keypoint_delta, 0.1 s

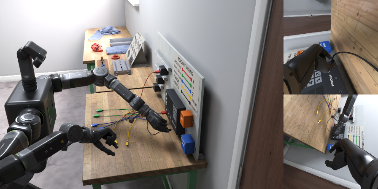R -141 716 919, 70 71 -13, 19 0 98, 19, tips 15 23 124, 15 71 126, 7 44 74, -10 41 66, -21 39 59. L 114 841 1245, 79 60 13, -17 0 99, 2, tips 14 -34 124, 16 -57 126, 7 -45 63, -10 -43 56, -22 -42 51. Base. Camera 908, -1 44 90, 100 3 0

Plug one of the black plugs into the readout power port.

R500500500501500504499500495t500501500m500500499r500500500l500500500 L506501503502500494500500503t502487496i502513496r500500500l501501500 B500500500
